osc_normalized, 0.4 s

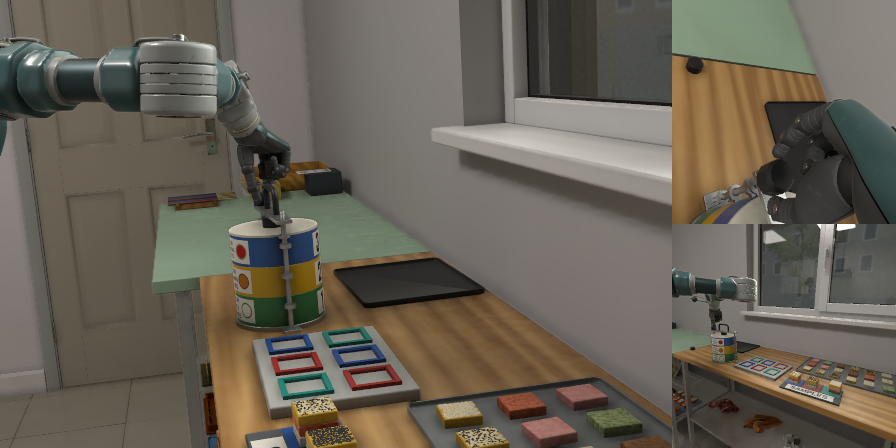R 472 -271 1050, 0 0 -100, 98 20 0, 20, tips 7 23 125, 23 70 125, 7 45 69, -10 41 63, -22 41 56. Base. Camera -594 -1382 1272, 74 65 -18, 65 -76 -7

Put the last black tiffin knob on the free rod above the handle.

[0.000, 0.000, 0.046, 0.000, 0.000, 0.000, 0.61, 0.058, -0.006, 0.001, -0.055, 0.004, 0.001, -0.006, -0.003, 0.025, 0.000, 0.000, 0.011, 0.000, 0.000, 0.016, 0.000, 0.000, 0.000]
